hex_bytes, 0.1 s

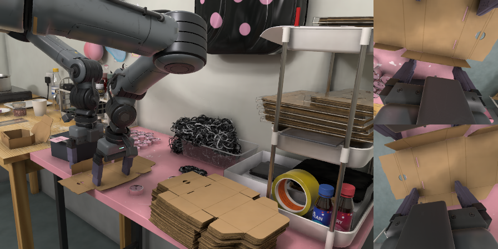R -209 399 859, -18 97 16, 66 0 75, 93. L -303 394 944, 0 100 0, -66 0 -75, 94. Base. Camera 415, 1 27 96, 100 -3 0

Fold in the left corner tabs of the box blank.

8008008008008008000008557FA812800800800000800800800
